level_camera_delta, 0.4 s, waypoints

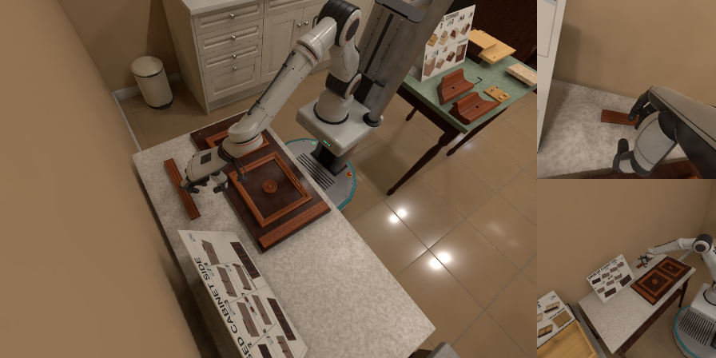R -165 797 415, -3 100 -8, -99 -4 -11, 27, tips 24 33 155, 23 100 156, 9 62 105, -14 57 94, -30 55 85. Base. Camera 873, 6 86 51, 100 -7 0

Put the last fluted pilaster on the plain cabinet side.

R399524532512458487501t500500500m500500499r500500500l500501499 B500500500
